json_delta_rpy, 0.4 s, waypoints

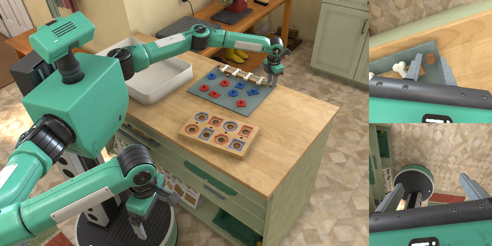R 524 -334 1133, 0 0 -100, 0 -100 0, 110. L 641 705 853, 0 -1 -100, 69 -73 1, 33. Base. Camera 850 -691 1882, -35 65 -68, 92 39 -10

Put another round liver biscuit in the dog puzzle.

{"right": {"position": {"x": -0.3, "y": 0.0, "z": 0.1}}, "left": {"position": {"x": -0.2, "y": -0.7, "z": -7.0}, "rotation": {"roll": 0.0, "pitch": 0.0, "yaw": -0.1}}, "base": {"forward": -0.1, "left": -0.1, "turn_left": 0.0}}
